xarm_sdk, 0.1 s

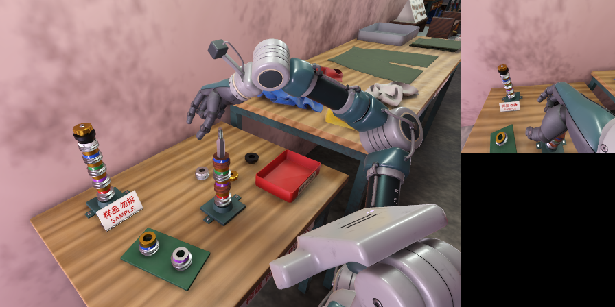R 496 -211 311, 29 49 -82, 87 -49 1, 39, tips 15 10 124, 15 83 125, 7 44 74, -10 41 66, -21 39 59. Camera 96 197 619, 49 -66 -56, -81 -59 -1
arm.set_servo_cartesian([496.3, -211.2, 310.8, 179.2, -35.0, 60.9])
arm.set_gripper_position(343)
arm.move_thumb(15.1, 9.8, 124.5)
arm.move_index(15.1, 83.5, 125.2)
arm.move_middle(6.5, 43.6, 74.2)
arm.move_ring(-9.7, 40.6, 66.0)
arm.move_little(-21.4, 38.8, 59.4)

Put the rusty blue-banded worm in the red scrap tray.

arm.set_servo_cartesian([482.7, -262.2, 313.0, 179.8, -34.7, 59.8])
arm.set_gripper_position(345)
arm.move_thumb(15.0, 9.9, 124.5)
arm.move_index(15.1, 83.7, 125.2)
arm.move_middle(6.5, 43.7, 73.6)
arm.move_ring(-9.7, 40.6, 66.1)
arm.move_little(-21.2, 38.8, 59.5)
